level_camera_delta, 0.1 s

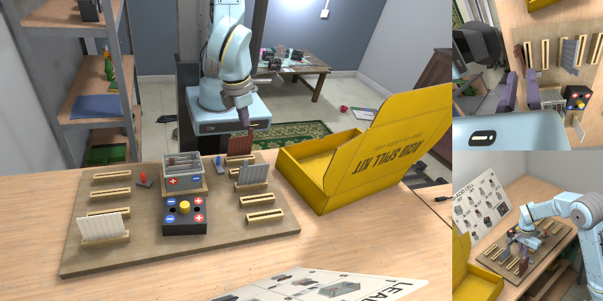R 78 350 552, 30 95 3, 34 -8 -94, 17. Camera 513, 5 63 77, 100 -8 0

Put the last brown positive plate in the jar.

R519508515509496501500
